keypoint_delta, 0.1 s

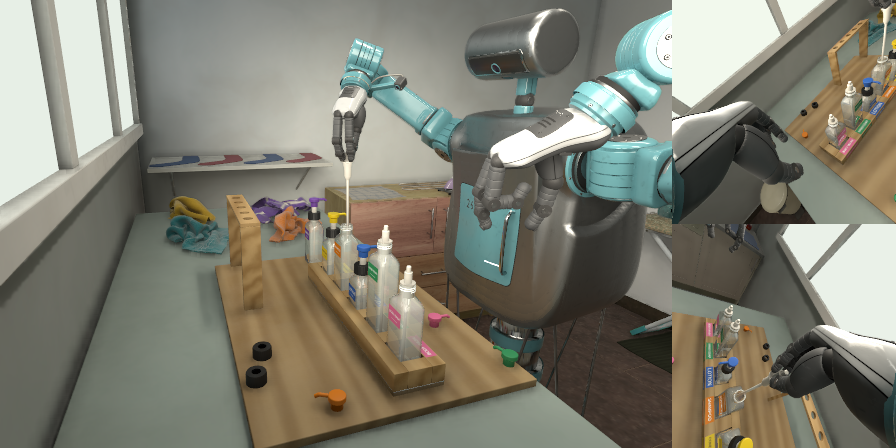R 27 106 867, -1 100 -4, -43 -4 -90, 5, tips 15 35 125, 24 54 125, 6 57 125. L 212 135 495, -1 98 21, 100 0 3, 25, tips 15 -19 124, 15 -74 125, 7 -44 74. Base. Camera 447, 0 28 96, 100 -2 0

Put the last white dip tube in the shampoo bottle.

R500542500497500495502501504t500505499i500497499m500497499 L500500500496500501505500501t500500500i500500500m500500499 B500500500
